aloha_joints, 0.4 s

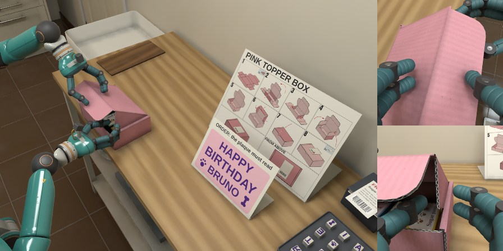R joints 22 37 -38 127 -29 -49 152, 505 -113 106, 96 25 -9, 25 -97 -2, 29, tips 0 -24 145, 12 23 146, -12 23 146. L joints 63 36 -30 103 71 -81 76, 510 2 158, 24 -62 -75, -96 -27 -8, 58, tips 0 38 146, 12 -37 147, -12 -37 147. Torso joints 474. Base. Camera 240 -939 912, 41 60 -69, 83 -56 0
[1.099, 0.621, -0.519, 1.806, 1.242, -1.407, 1.318, 0.46, 0.000, 0.038, 0.146, 0.012, -0.037, 0.147, -0.012, -0.037, 0.147, 0.389, 0.640, -0.666, 2.216, -0.511, -0.863, 2.660, 0.23, 0.000, -0.024, 0.145, 0.012, 0.023, 0.146, -0.012, 0.023, 0.146, 0.474, 0.000, 0.000, 0.000]

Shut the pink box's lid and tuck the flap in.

[1.099, 0.621, -0.519, 1.806, 1.241, -1.406, 1.318, 0.46, 0.000, 0.038, 0.145, 0.012, -0.036, 0.147, -0.012, -0.036, 0.147, 0.422, 0.839, -0.474, 2.264, 0.141, -0.868, 2.584, 0.23, 0.000, -0.025, 0.145, 0.012, 0.022, 0.146, -0.012, 0.023, 0.146, 0.474, 0.000, 0.000, 0.000]
